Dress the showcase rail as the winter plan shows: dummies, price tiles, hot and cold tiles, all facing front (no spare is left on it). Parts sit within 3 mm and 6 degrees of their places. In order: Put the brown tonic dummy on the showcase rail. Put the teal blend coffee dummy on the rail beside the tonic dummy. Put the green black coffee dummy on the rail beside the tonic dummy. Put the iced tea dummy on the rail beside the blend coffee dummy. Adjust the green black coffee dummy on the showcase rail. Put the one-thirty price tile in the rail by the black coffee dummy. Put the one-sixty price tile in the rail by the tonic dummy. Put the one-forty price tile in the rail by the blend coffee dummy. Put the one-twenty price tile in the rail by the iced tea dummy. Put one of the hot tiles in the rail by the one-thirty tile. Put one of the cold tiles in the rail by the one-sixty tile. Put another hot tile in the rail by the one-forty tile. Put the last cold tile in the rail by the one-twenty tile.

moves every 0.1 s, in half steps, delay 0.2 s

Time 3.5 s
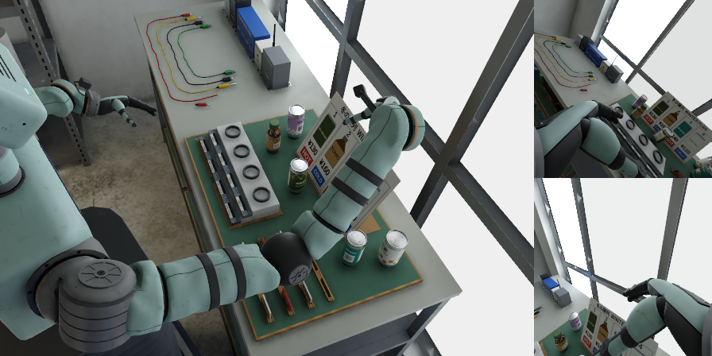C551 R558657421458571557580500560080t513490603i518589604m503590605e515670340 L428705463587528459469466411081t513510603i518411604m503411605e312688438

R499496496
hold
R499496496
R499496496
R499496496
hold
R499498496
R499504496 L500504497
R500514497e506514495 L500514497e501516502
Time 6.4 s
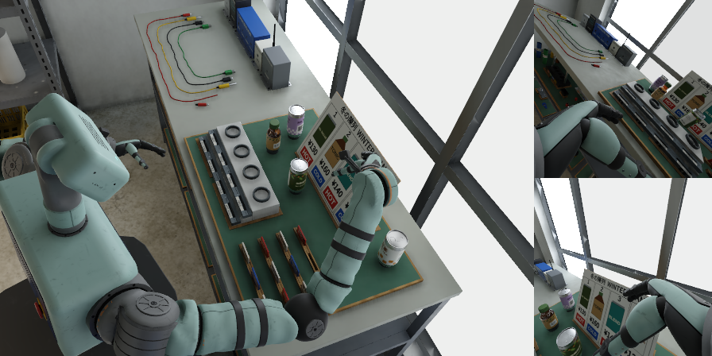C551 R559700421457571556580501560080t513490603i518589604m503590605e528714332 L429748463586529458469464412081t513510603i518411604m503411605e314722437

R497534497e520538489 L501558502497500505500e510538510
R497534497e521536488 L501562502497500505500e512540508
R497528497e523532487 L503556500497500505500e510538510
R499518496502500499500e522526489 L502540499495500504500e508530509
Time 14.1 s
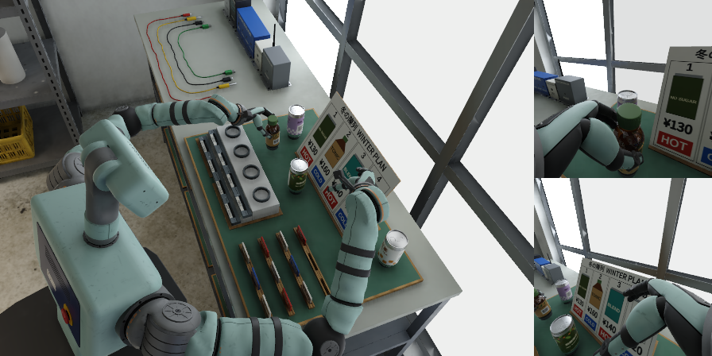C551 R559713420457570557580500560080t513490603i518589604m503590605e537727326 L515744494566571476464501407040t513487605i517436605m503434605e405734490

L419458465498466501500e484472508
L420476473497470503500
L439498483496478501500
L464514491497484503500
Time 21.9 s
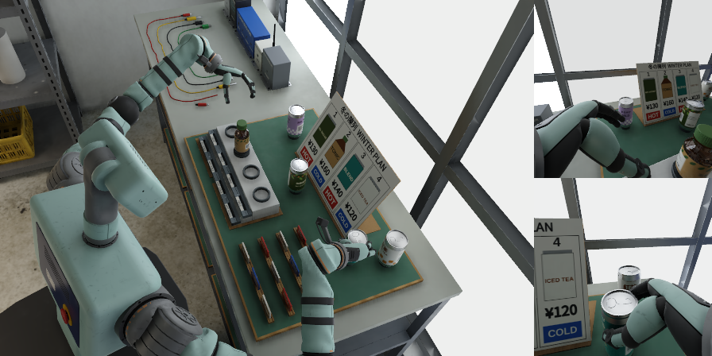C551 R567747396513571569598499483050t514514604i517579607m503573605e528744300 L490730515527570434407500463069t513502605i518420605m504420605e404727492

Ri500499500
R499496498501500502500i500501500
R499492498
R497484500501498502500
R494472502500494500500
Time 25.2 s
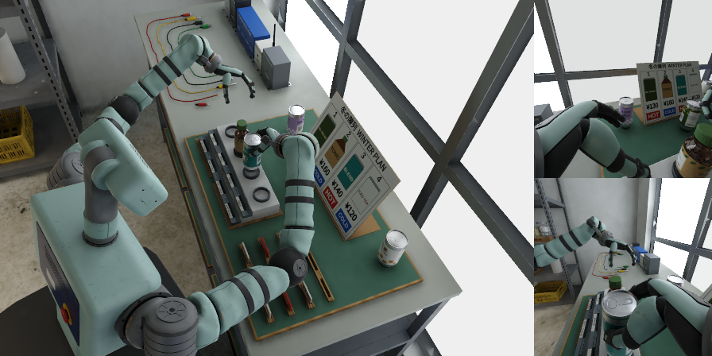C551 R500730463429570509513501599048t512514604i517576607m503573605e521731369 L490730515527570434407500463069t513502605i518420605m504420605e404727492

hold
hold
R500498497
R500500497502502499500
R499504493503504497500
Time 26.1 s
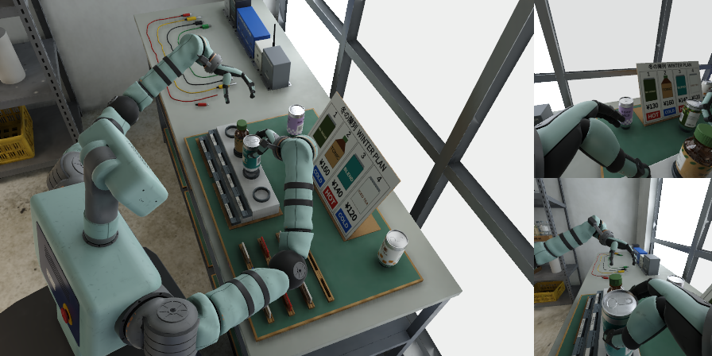C551 R500732462431571512515498599048t513513604i517576607m503573605e521733367 L490730515527570434407500463069t513502605i518420605m504420605e404727492

R499508496
R500508497
R500508497
R497506497
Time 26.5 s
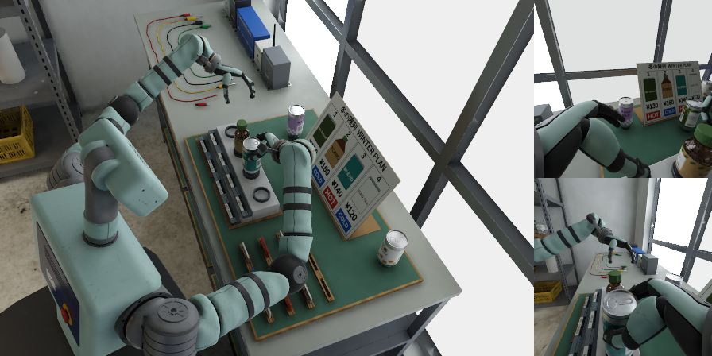C551 R500734462432572513516497599048t513513604i517576607m503573605e521735366 L490730515527570434407500463069t513502605i518420605m504420605e404727492

R497502497
hold
hold
Rt499508499m501492499 Lt500504500i500496500m500496500
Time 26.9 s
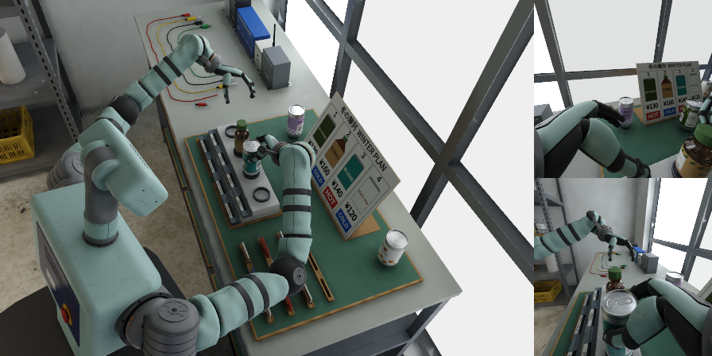C551 R500736462432572513516497599048t513513604i517576607m503573605e521736366 L490730515527570434407500463069t513502605i518420605m504420605e404727492

Rt500502500m500498500 Lt500505500i500495500m500494500
R500496497t500499500i500501500m500501500 Li500496500
Rt500499500i500502500m500501500
Rt500498500i500503500m500502500 Lt500501500
Rt500498500i500503500m500502500
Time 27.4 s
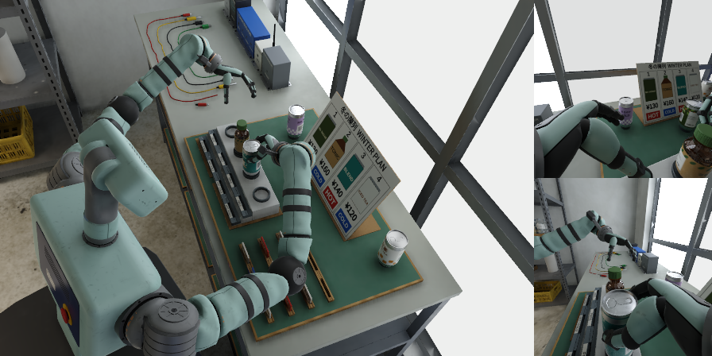C551 R500736462432572513516497599050t513512604i517576607m504574606e521736366 L490730515527570434407500463079t513506605i518414605m504415606e404727492

Rt500492500i500505499m500506500
Rt499485500i500506498m500508500
Ri500506498
Ri500506498
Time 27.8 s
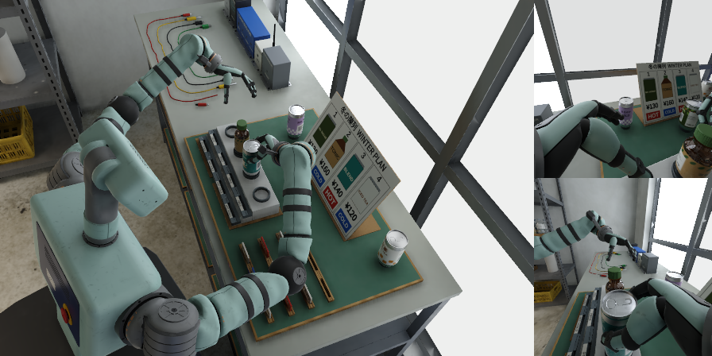C551 R500736462432572513516497599058t513509604i517581607m504577606e521736366 L490730515527570434407500463081t513507604i518414605m504414606e404727492

Rt500497500i501506498
R499496496
R502494496 L502494493
R506490495i500503499 L516488482504492502500
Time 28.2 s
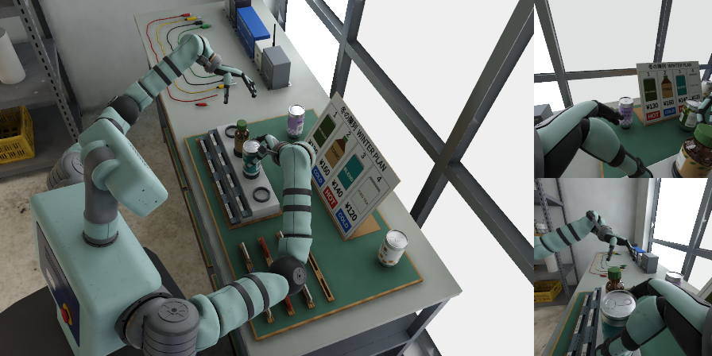C551 R500736462432572513516497599076t512495604i518584606m504583606e521736366 L490730515527570434407500463081t513507604i518414605m504414606e404727492

R511484494i500502500 L532480466508484504500
R519474492i500500499 L546472452509476505500
R529466489501502502500i500498500 L555470441511470507500
R539470478501510502500 L560476435512466508500
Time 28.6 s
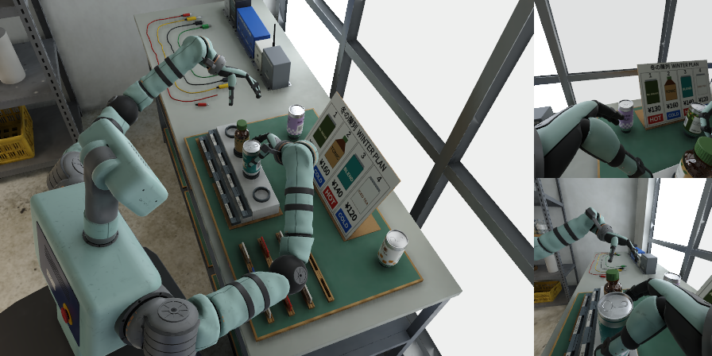C551 R502734462432572513516497599077t513495604i518586605m504583606e521735366 L495727510530574439411500455081t513507604i518414605m504414606e403726492

R544476466500520500500 L560482432512466508500
R548486455500528500500 L555488428512466508500e542486494
R551494445498532501500 L550494425510466510500
R552498441498532501500e523518437 L546500423509466511500
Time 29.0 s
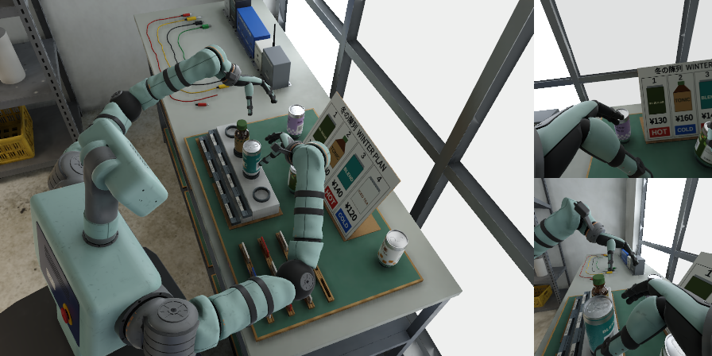C551 R513728455434571523529497596076t513495604i518584605m504583606e527733358 L510724495539581457427499432080t513507604i518414605m504414605e409721491

R555498441498534501500e519518435 L543504420509464511500
R557500440498534501500 L539508418509464511500
R557500437498534501500 L535510417507466512500
R559500436498534501500 L532510416506466513500
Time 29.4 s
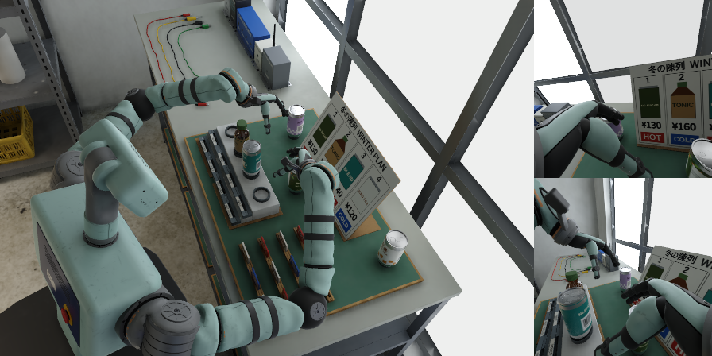C551 R524729445440571537550498586076t513495604i518584605m504583606e531736347 L519725481541587472445499416080t513507604i518414605m504414605e418717489

R560500435498534501500 L529510419506466513500
R556500438498532501500 L523510427505468512500
R546500446500526500500 L517510439503472510500
R534500459500520500500 L511508460502478509500
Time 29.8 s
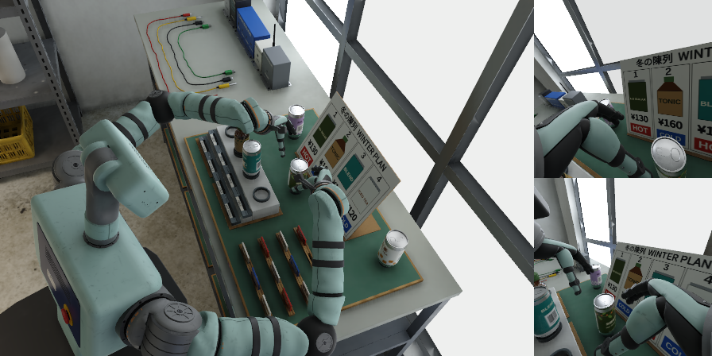C551 R537729431451571551571499570076t513495604i518584605m504583606e534736330 L526728464538592487468500405080t513507604i518414605m504414605e435711481

R522500474498514501500 L506506479501484507500
Re497508497
R499496498500502500500 L497498500
hold
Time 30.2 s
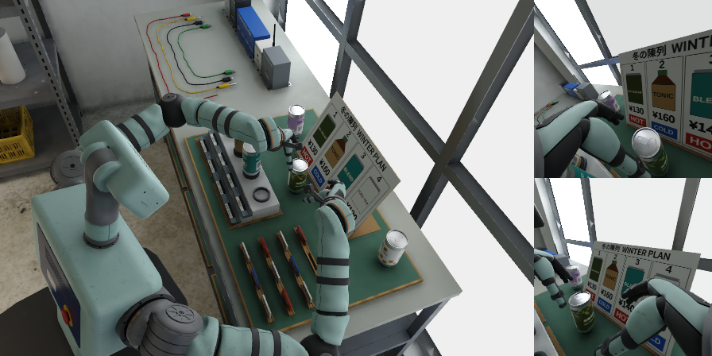C551 R545730423457570557580500560076t513495604i518584605m504583606e535736320 L529731456533594494483500402080t513507604i518414605m504414605e445706472

hold
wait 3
L494496499
hold
hold
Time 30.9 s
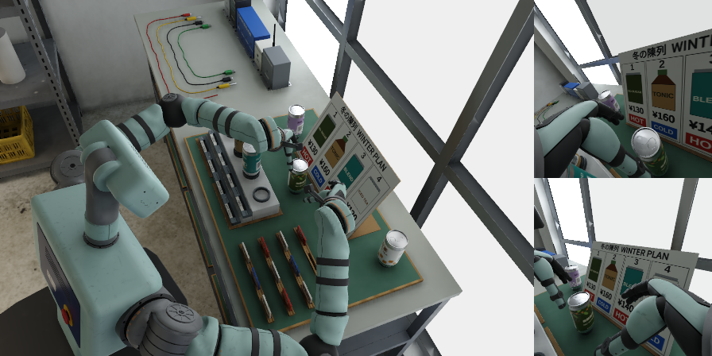C551 R545730424458570557580500560076t513495604i518584605m504583606e535737321 L529731456533594494482500402080t513507604i518414605m504414605e446706472

L498500501i500499500
L507522499t500496500i500503500m500504500
L516544500t500495500i500503500
L520554499t500495500i500502500m500504500
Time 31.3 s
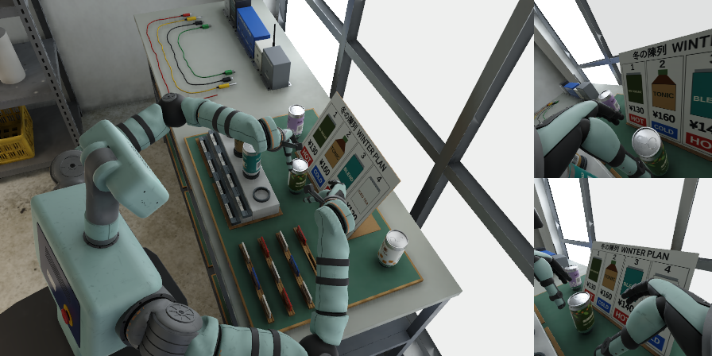C551 R545730424458570557580500560076t513495604i518584605m504583606e535737321 L528731456533594494482500402080t513507604i518414605m504414605e446706472

L519554498t500496500i500499499m500505500
L513544497t500495500i500497499
L507528496i500494498m500505500
L502514499t500496500i500492498m500505500
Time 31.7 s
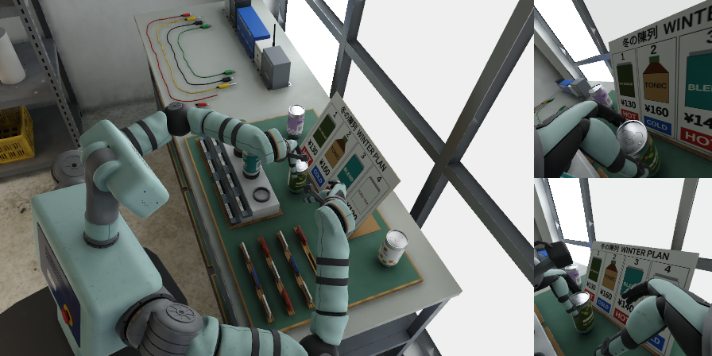C551 R545730424458570557580500560076t513495604i518584605m504583606e535737321 L533742456533594494482500402068t513501605i517421607m504419605e448713470

Lt500495500m500505500
Lm500505500
Lt500496500m500505500
Lt500496500m500505500
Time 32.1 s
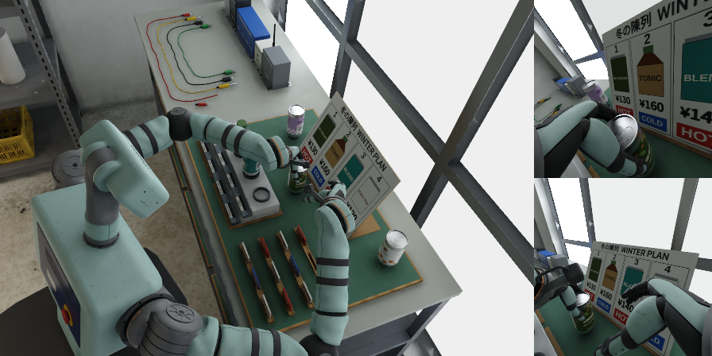C551 R545730424458570557580500560076t513495604i518584605m504583606e535737321 L534747456533594494482500402063t513496605i517415606m504425605e449716469

Lt500496500m500505500
Lt500501500m499500500
Lt500495500i500503501m500502499
Lt500489499i500507502m500504499
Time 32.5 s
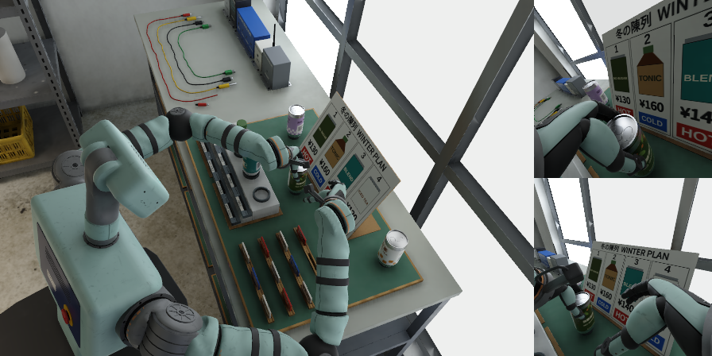C551 R545730424458570557580500560076t513495604i518584605m504583606e535737321 L534747456533594494482500402058t513492605i517413605m504430606e449716469

Lt500485498i500510502m500505499
Lt500487499m500506499
Lt500487499i500505501m500510499
Lt500487498i500502500m501512498
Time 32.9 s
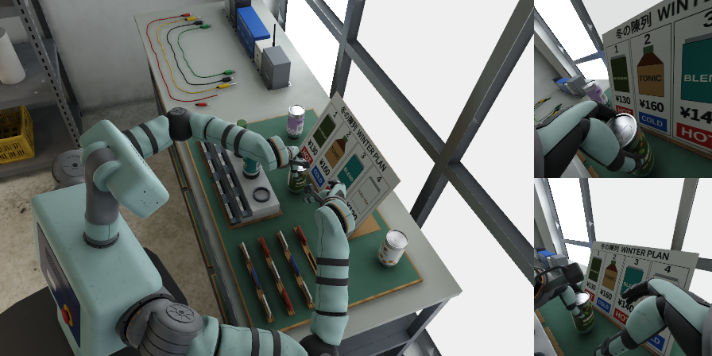C551 R545730424458570557580500560076t513495604i518584605m504583606e535737321 L534747456533594494482500402052t513489604i517420607m503429605e449716469

hold
hold
L496490498502498499500
L496484498
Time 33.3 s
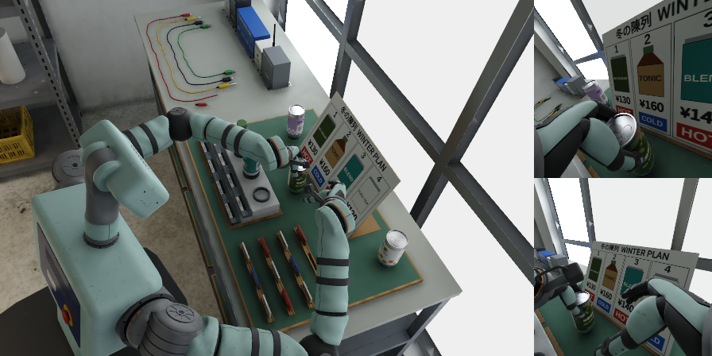C551 R545730424458570557580500560076t513495604i518584605m504583606e535737321 L534747456533594494482500402049t514488604i517424607m504429605e449716469

L496474501500504500500
L494466508500510500500
L485466520500520500500
L479472531500528500500t498488498i500502500m500510498
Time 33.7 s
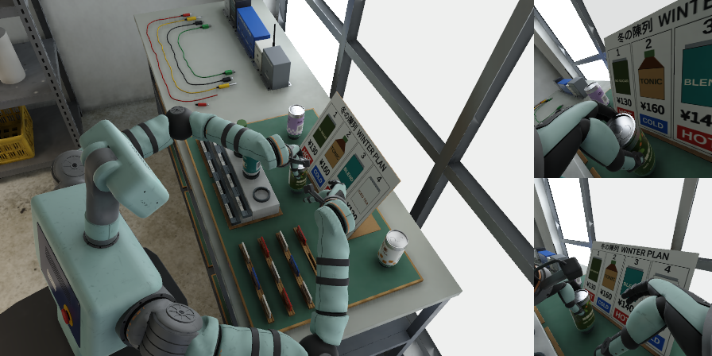C551 R545730424458570557580500560076t513495604i518584605m504583606e535737321 L534744456534594494482500402049t514488604i517424607m504429605e449714469

L475478539500534500500
L475480539499536498500
L476484540499538498500
L476486540500538500500
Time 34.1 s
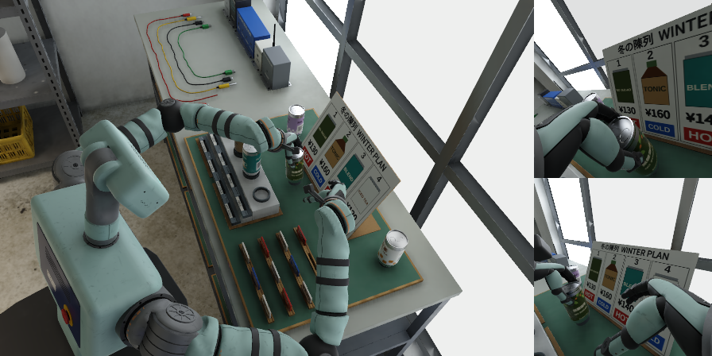C551 R545730424458570557580500560076t513495604i518584605m504583606e535737321 L530738463531594487460500408048t513488604i517426607m503429605e438715478

L476486540500536500500
L476484540500536500500
L475486539500538500500
L474486537500538500500
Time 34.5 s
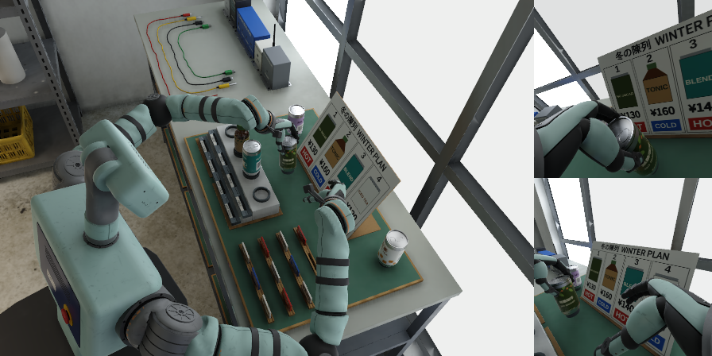C551 R545730424458570557580500560076t513495604i518584605m504583606e535737321 L526736471527594479438500421048t513488604i517426607m503429605e431716483

L475486539500536500500
L474486537500536500500
L472486536500538500500
L471486537500538500500
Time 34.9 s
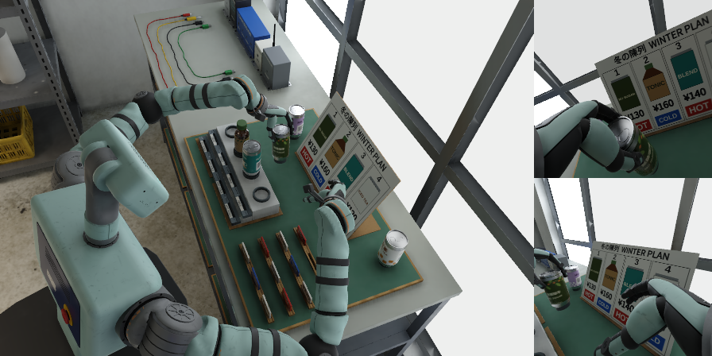C551 R545730424458570557580500560076t513495604i518584605m504583606e535737321 L521733479520594472419500442048t513488604i517426607m503429605e423718487

L468486537500538500500
L464486535500536500500
L461484535502536499500
L456484534502538499500
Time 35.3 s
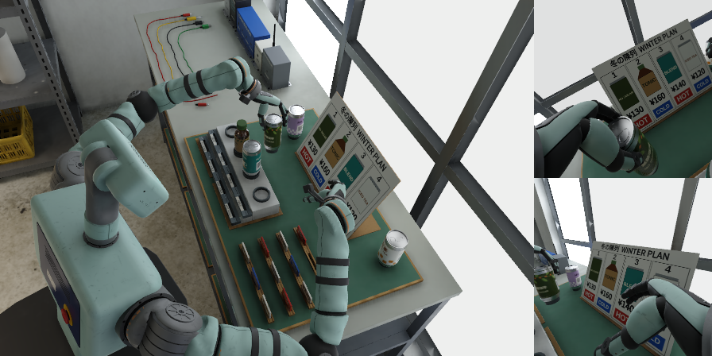C551 R545730424458570557580500560076t513495604i518584605m504583606e535737321 L513730488510594467404500470048t513488604i517426607m503429605e418719489

L448486535501538502500
L441486536501536502500
L433488535500536500500
L427492534500536500500
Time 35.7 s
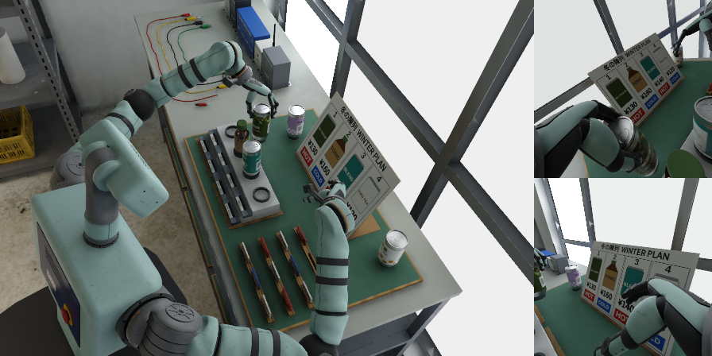C551 R545730424458570557580500560076t513495604i518584605m504583606e535737321 L505728496502594465400501495048t513488604i517426607m503429605e417718490

L431500529501536502500
L438508523501532502500
R499498498 L459512513500522500500
L479512507501516502500
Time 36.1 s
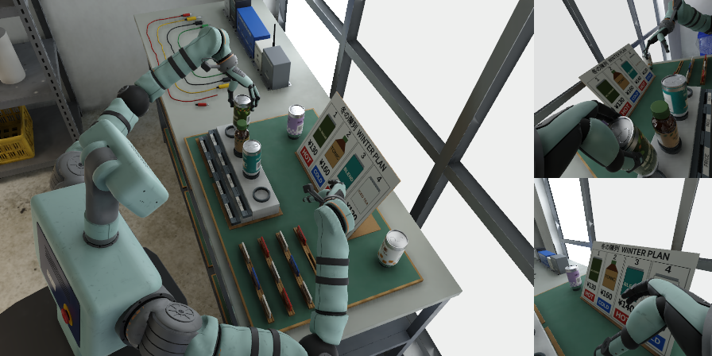C551 R545730424458570557580500560076t513495604i518584605m504583606e535737321 L489727503493594466403501522048t513488604i517426607m503429605e413716491

L492506499
L497500497
hold
hold
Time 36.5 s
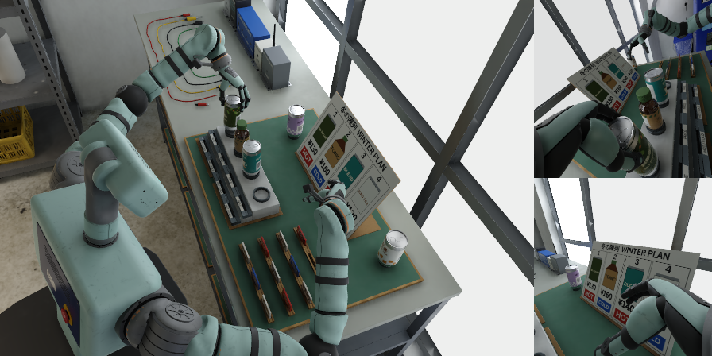C551 R545730424458570557580500560076t513495604i518584605m504583606e535737321 L484730506489594468406501535048t513488604i517426607m503429605e412716491

hold
hold
L501498494
hold
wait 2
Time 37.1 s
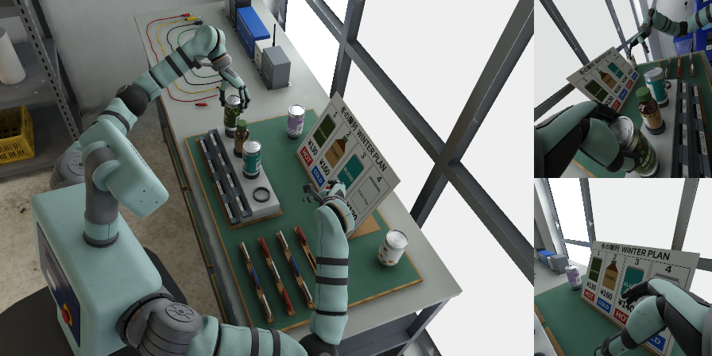C551 R545730424458570557580500560076t513495604i518584605m504583606e535737321 L484730505489594468406500535048t513488604i517426607m503429605e412716491

L497498497502500499500
L498500494506498495500
L498502491512496493500
L497502490514494491500
L498502491511496491500
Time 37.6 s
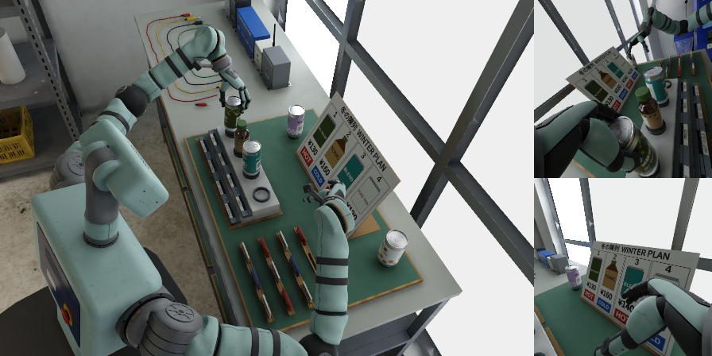C551 R545730424458570557580500560076t513495604i518584605m504583606e535737321 L484731505490595470406501534048t513488604i517426607m503429605e411717491

L498506494
L497508497
L499510498
L499508498
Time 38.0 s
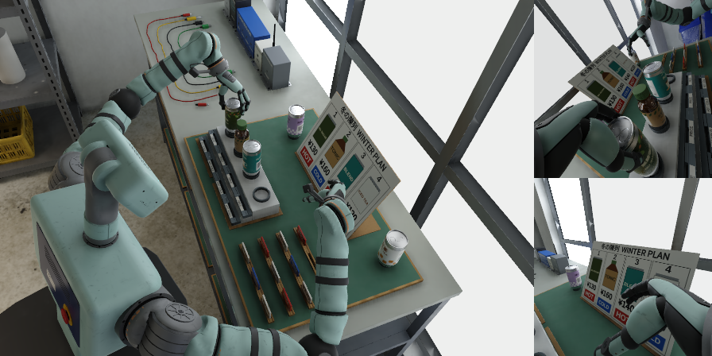C551 R545730424458570557580500560076t513495604i518584605m504583606e535737321 L484732504496597477405503532048t513488604i517426607m503429605e406720492

L499508498
L497506497
Lt498488499
L502504499
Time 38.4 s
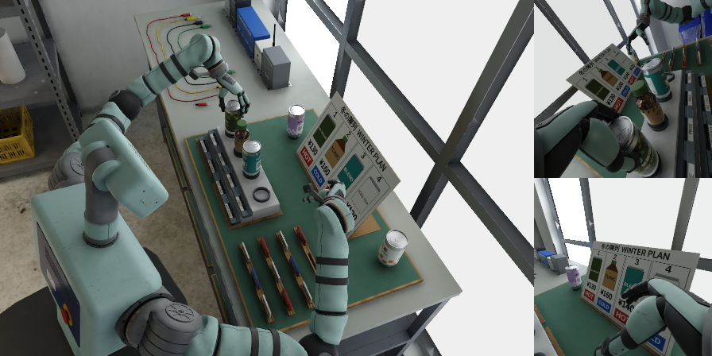C551 R545730424458570557580500560076t513495604i518584605m504583606e535737321 L484734504496597477405504532048t513488604i517426607m503429605e405722492

hold
hold
L499498498
hold
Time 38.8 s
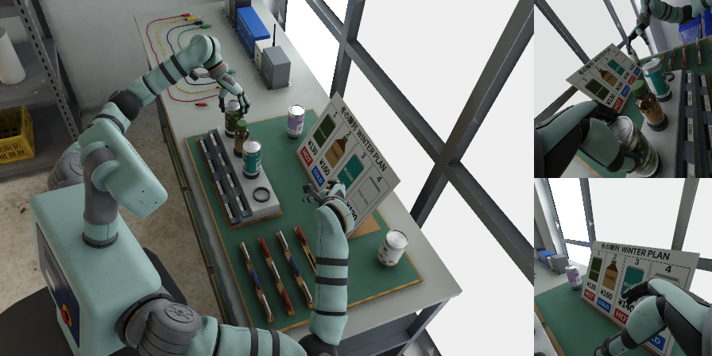C551 R545730424458570557580500560076t513495604i518584605m504583606e535737321 L484735504496597477405504532048t513489604i517426607m503430605e406722492

hold
hold
L499496498
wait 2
L497498497
L497496497
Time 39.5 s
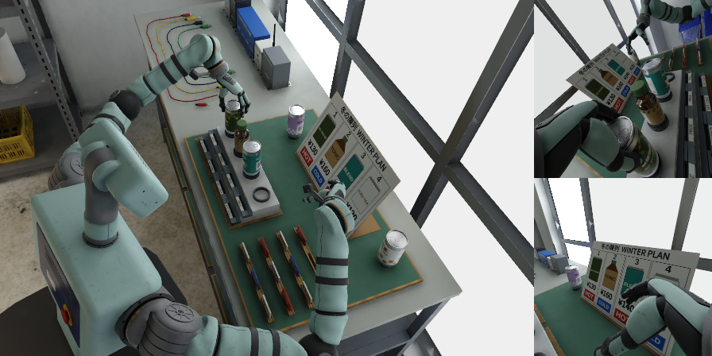C551 R545730424458570557580500560076t513495604i518584605m504583606e535737321 L484734504496597477405504532048t512488604i517426607m503429605e406721492

L499496498
hold
hold
hold
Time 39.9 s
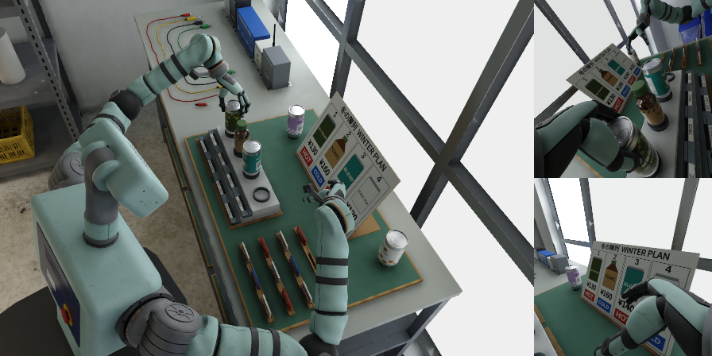C551 R545730424458570557580500560076t513495604i518584605m504583606e535737321 L484734504496597477405503532048t512488604i517426607m503429605e406721492

R517496483t500496499i500504499m500505500 L497502497t499493499m501506499
R540496464 L497504497t500499500m500501500
R559496449 Lt500501500i500499500m500499500
R572496440 L502500499t500501500i500498500m500499500
R581496435500502500500 L500492500t500502500i500497500m500498500
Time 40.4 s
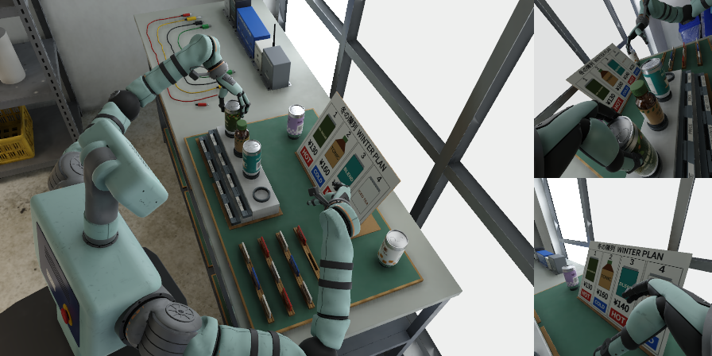C551 R549730420458571557580500560080t512493604i518587605m504587606e535736318 L484735504496597477405504532049t512489604i517426607m504429605e405722492

R584494433 L498482501t500502500i500497500m500497500
R586496434e499496493 L498466504t500510500i500493499m500492500
R587498439 L499456508500498500500t500514500i500491498m500490500
R588502443499502498500 L499460514495492504500i500492498
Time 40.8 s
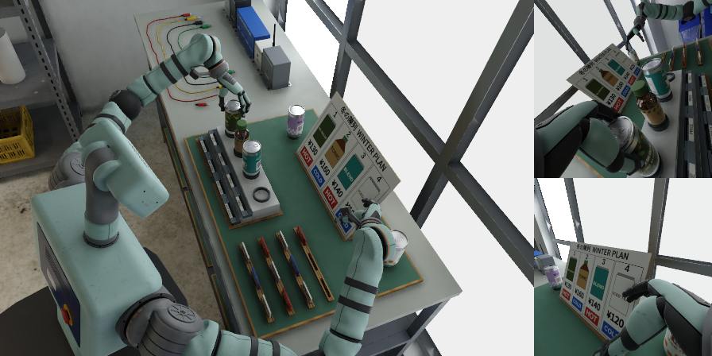C551 R567729407458570557581500559080t512491604i518587604m504588606e534734310 L484734504496597477405503532054t512491604i517423607m503426605e406721492

R586506444 L497470515488486505500i500494498
R582512448 L494480518485480504500
R573516453500502500500 L492488522483476504500i500499500
R553516467 L489492522480474504500i500501501
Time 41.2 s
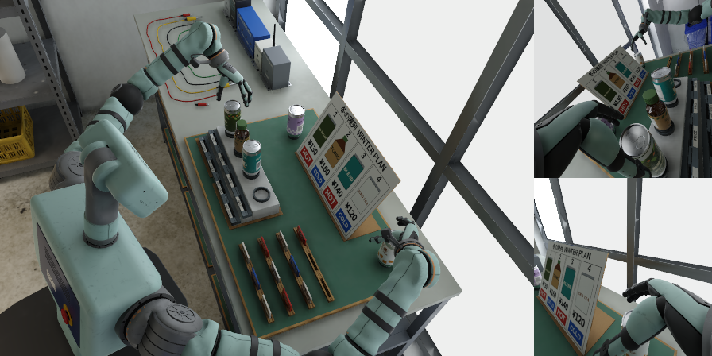C551 R587730393458570557581500559080t512491604i518587604m504588606e535732311 L484726507495596472403503526077t512505604i517413605m503417605e409715492

R533514478499502498500 L488498520480474504500i500503501
R514508489 L487502521478474502500i500504501
L482502522480474501500i500502500
R497498500 L478502523480474501500
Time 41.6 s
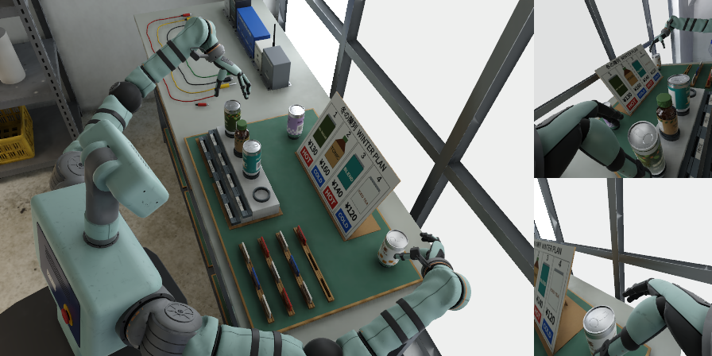C551 R599734385458570558581500558080t512491604i518587604m504588606e536728316 L483724512499591458400502507078t512505604i517414605m503417605e407714492

L475506523479474499500
L468510524479474497500
L462512526479474497500
L460514528482476497500
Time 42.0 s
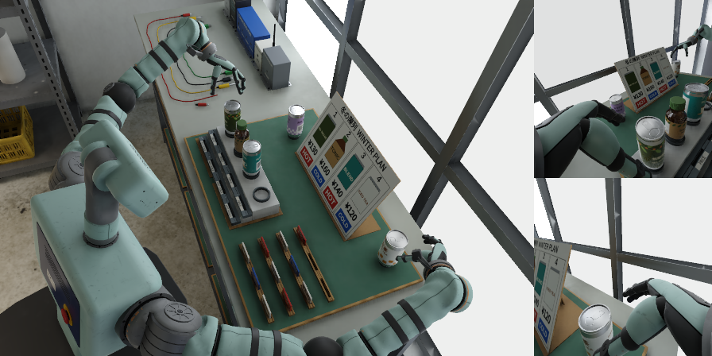C551 R600735385459571558581500558080t512491604i518587604m504588606e536728316 L478726518510581443401501484075t512505604i517420607m503417605e399717493

L464516525485478497500
L473514517487484497500
L482508510490488498500
L490502503
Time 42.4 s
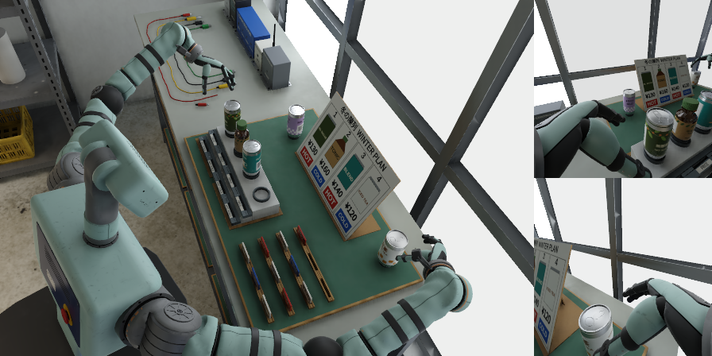C551 R600735385459571558581500558080t512491604i518587604m504588606e536728316 L472729523521574436405500468075t512505604i517420607m503417605e392719493

hold
hold
hold
hold
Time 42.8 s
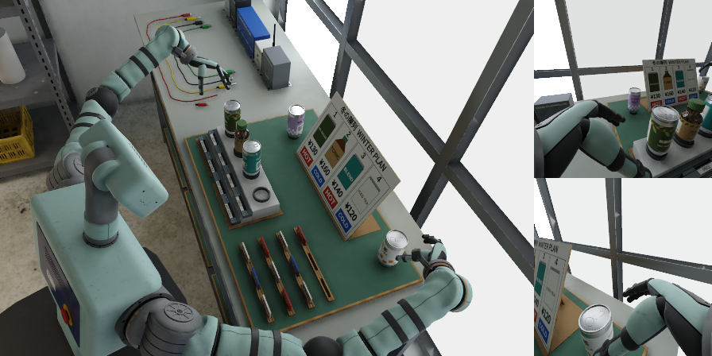C551 R600735385459571558581500558080t512491604i518587604m504588606e536728316 L470730525525571434407499463075t512505604i517420607m503417605e390720493

hold
R497496497
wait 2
R499496498
hold
R496500501t500506501i500495501m500498500
R486518511t500508501i500492501m500496500
R476534525t500507501m500496500
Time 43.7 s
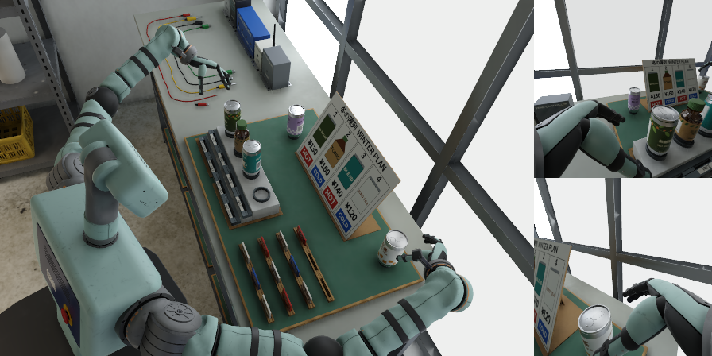C551 R600735385459571558581500558080t512492604i518587605m504588606e536728316 L470730525525571434407499463075t512505604i517420607m503417605e390720493

R474540532t500505500i500495500m500496500
R474540532t500504500i500496500m500496500
R478532526t500504500i500496500m500496500
R483522520500502500500t500504500i500495500m500496500
